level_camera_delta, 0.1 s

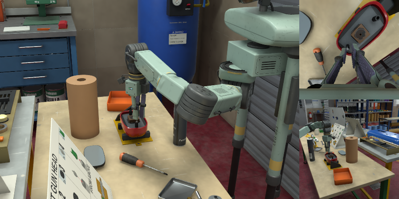R -43 574 1199, 0 100 0, 53 0 85, 15. Base. Camera 690, 0 39 92, 100 -1 0

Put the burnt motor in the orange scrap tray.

R499499503500524500540
